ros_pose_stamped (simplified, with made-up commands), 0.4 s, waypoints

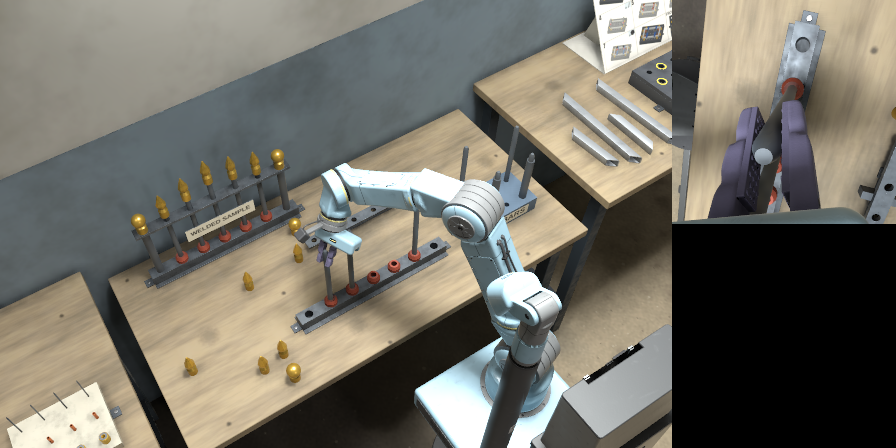R 475 279 230, -19 43 -88, 92 40 0, 13. Base. Camera -380 672 1562, 55 -28 -79, -52 -85 -6
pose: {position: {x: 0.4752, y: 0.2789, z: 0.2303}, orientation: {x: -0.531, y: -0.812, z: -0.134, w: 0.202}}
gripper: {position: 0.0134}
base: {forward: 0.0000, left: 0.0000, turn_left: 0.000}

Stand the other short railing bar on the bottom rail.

pose: {position: {x: 0.4755, y: 0.2789, z: 0.2133}, orientation: {x: -0.531, y: -0.812, z: -0.133, w: 0.203}}
gripper: {position: 0.0005}
base: {forward: 0.0000, left: -0.0001, turn_left: 0.000}
